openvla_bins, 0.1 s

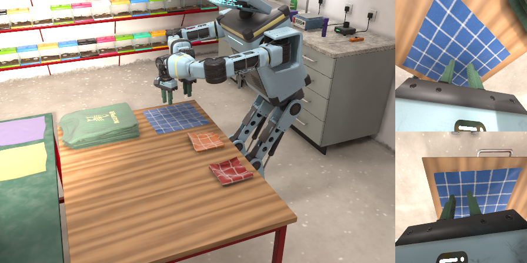R -54 -204 1963, 1 87 50, 55 41 -72, 27. L -154 -154 1883, 2 87 50, -76 -32 57, 30. Base. Camera 1693, -2 -86 -50

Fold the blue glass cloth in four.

122 127 129 128 120 123 64 127 131 123 128 119 123 69 128 128 128
